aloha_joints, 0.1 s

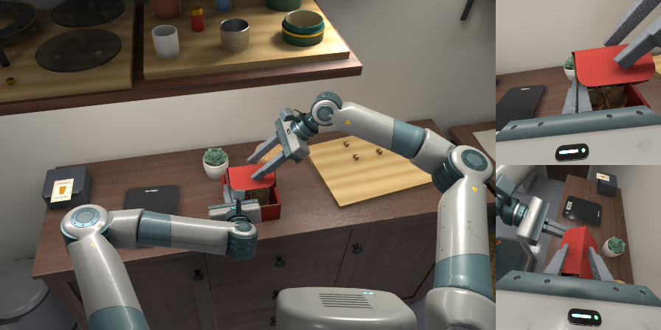R joints 97 34 -82 92 -64 63 -36, 659 -14 186, 6 67 -74, 100 0 8, 50. L joints 88 25 -98 130 -163 101 102, 660 64 108, 93 0 -38, 1 -100 1, 2. Torso joints 549. Base. Camera -69 126 961, 69 -11 -72, -17 -99 -1
[1.540, 0.445, -1.718, 2.262, -2.851, 1.769, 1.778, 0.02, 1.686, 0.592, -1.437, 1.598, -1.125, 1.103, -0.635, 0.39, 0.549, 0.000, 0.000, 0.000]

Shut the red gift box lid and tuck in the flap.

[1.540, 0.443, -1.718, 2.260, -2.850, 1.773, 1.778, 0.03, 1.660, 0.563, -1.436, 1.521, -1.087, 1.142, -0.671, 0.39, 0.548, 0.000, 0.000, 0.000]
